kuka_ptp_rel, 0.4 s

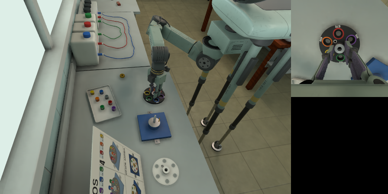R joints 48 102 -73 129 -70 95 -127, 557 112 852, 0 0 -100, -50 87 0, 29. Torso joints 549. Base. Camera 764 739 1541, -16 -65 -75, -98 18 6

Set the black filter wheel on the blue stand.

PTP_REL {A1 -1.42, A2 2.23, A3 2.48, A4 -2.49, A5 3.08, A6 1.30, A7 2.49}
GRIP(19.1)
